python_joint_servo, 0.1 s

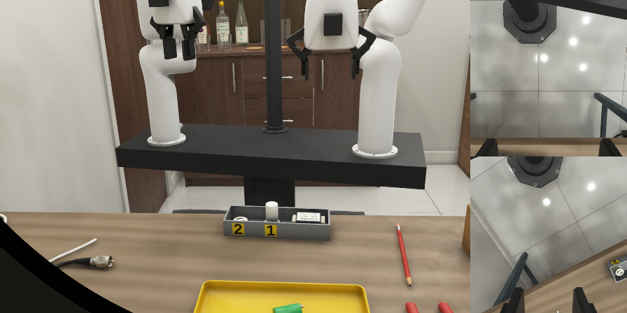R joints 26 7 7 88 -1 86 -128, 489 -55 1096, 0 0 -100, 33 94 0, 44. L joints 71 -24 -49 119 -14 83 -142, 431 241 1038, -10 -2 -99, -19 98 0, 84. Camera 1359 349 1203, -89 -30 -34, -30 95 -5
right.servo_j([0.455, 0.118, 0.125, 1.531, -0.015, 1.493, -2.228])
right.gripper.move(0.044)
left.servo_j([1.237, -0.416, -0.859, 2.073, -0.252, 1.441, -2.475])
left.gripper.move(0.084)

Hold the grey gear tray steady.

right.servo_j([0.455, 0.225, 0.088, 1.465, -0.020, 1.453, -1.838])
left.servo_j([1.282, -0.125, -1.123, 1.923, 0.023, 1.467, -2.542])
